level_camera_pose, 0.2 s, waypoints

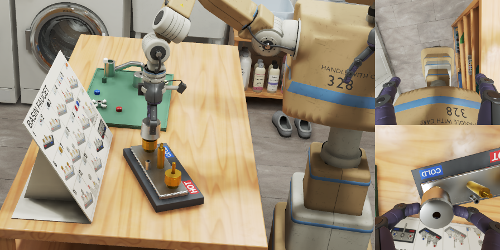R -36 839 1483, 0 100 0, 11 0 -99, 46, tips 0 -34 132, 0 30 131. L 521 623 1412, 0 100 0, -99 0 13, 126, tips 0 75 146, 0 -74 147. Base. Camera 1810, 4 48 87, 100 -8 0
R491710621500600500511500401046t500500500i500500500 L630656603500600500401500513126t500500500i500500500 B500500500

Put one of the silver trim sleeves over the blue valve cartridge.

R491711621500600500511500401032t500509497i500486495
